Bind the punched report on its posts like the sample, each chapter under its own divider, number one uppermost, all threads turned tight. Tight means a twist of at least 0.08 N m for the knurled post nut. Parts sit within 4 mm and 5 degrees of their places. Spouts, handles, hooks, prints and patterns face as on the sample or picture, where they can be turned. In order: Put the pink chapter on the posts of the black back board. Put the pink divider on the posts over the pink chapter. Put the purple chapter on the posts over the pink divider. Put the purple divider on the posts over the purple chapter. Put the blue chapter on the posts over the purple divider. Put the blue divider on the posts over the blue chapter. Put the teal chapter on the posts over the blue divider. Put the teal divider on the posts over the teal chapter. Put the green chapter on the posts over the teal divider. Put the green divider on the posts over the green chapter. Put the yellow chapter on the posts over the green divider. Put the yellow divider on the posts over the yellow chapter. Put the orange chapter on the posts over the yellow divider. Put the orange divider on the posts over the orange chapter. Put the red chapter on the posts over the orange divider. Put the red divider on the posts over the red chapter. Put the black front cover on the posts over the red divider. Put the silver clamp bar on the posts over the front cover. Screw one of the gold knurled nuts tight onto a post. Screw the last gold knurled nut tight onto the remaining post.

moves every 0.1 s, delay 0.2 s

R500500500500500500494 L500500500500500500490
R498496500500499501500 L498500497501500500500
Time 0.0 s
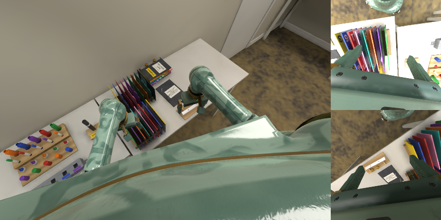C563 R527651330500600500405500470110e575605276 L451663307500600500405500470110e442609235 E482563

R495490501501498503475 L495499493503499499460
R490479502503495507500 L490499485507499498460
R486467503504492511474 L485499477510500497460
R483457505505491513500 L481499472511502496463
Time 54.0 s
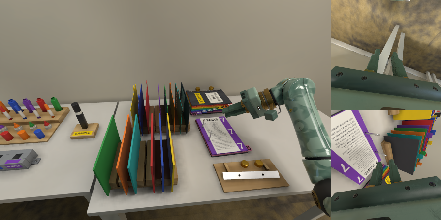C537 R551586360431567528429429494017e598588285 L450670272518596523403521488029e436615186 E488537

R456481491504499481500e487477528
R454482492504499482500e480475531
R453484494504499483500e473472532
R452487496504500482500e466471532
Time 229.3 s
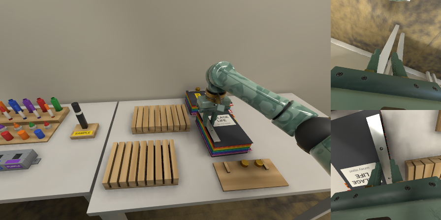C537 R541602360500600500401500487021e588562306 L450671272518595523403521488029e436615186 E488537

R500502500
R500502499
R500503499
R500504500
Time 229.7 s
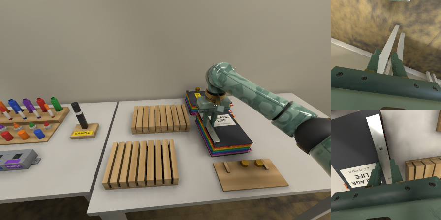C537 R541603360500600500401500487021e588563306 L450671272518595523403521488029e436615186 E488537

hold
hold
hold
hold
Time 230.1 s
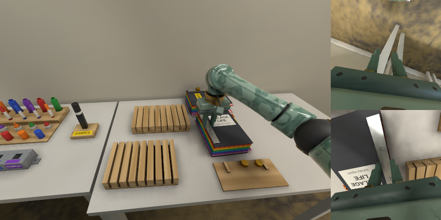C537 R541604360500600500401500487021e588563306 L450671272518595523403521488029e436615186 E488537

R500500499500500500510
hold
R500498499
R500494500
R500488500500499500500
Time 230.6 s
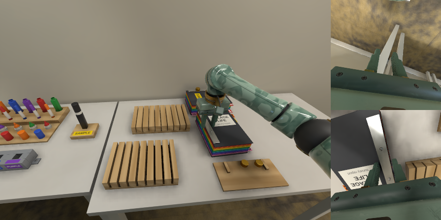C537 R541604360500600500401500487031e588563306 L450671272518595523403521488029e436615186 E488537

R501483499500497500500
R502480497500494500503
R504481494500489500500
R506484491500485500500
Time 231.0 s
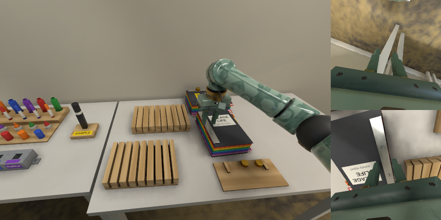C537 R542598359500600500401500483034e589560307 L450671272518595523403521488029e436615186 E488537

R509488488500482500500
R511492486500481500500e513502493
R511496485499481500500
R511499484499481500500
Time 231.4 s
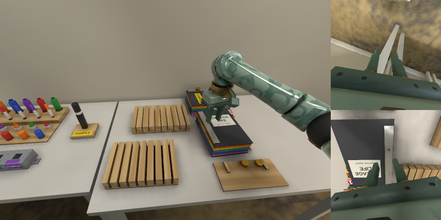C537 R545593355500600500408500460034e594558305 L450671272518595523403521488029e436615187 E488537

R512500484500481500500
R512501483500481500500
R512502484500481500500
R512502484499481500500
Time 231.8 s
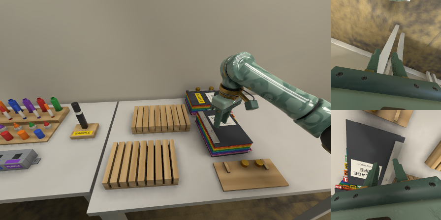C537 R550593348500600500423500436034e600559300 L450670272518595523403521488029e436615186 E488537

R511503484499481500500
R511503484500481500500
R512505484500481500500
R512505484500481500500
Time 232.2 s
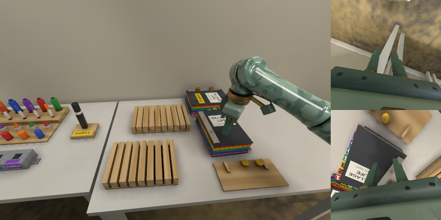C537 R554594341500600500444500417034e606561295 L450670272518595523403521488029e436615186 E488537

R511505484499481499500
R511505484500481499500
R511506485500482500500
R511507485500482500500
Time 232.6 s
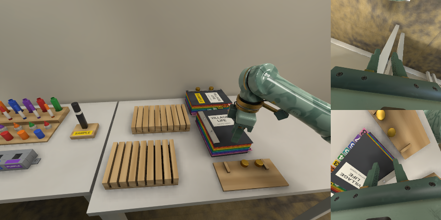C537 R559596335500600500468500405034e611563289 L450670272518595523403521488029e436615186 E488537

R511507485499481500500
R510508485499481500500
R510509485500481500500
R510510487500481500500
